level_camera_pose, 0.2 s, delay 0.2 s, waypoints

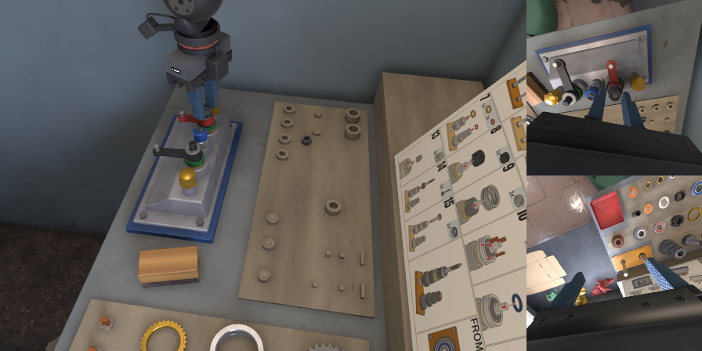R -131 201 -334, 0 100 0, 26 0 97, 110. L -92 469 564, 0 100 0, 53 1 85, 27. Base. Camera 601, 2 76 65, 100 -2 0
R467550167500600500526500597110 L477617391500600500553501585027 B500500500

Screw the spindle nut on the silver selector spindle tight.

L477617391500600499471501596027
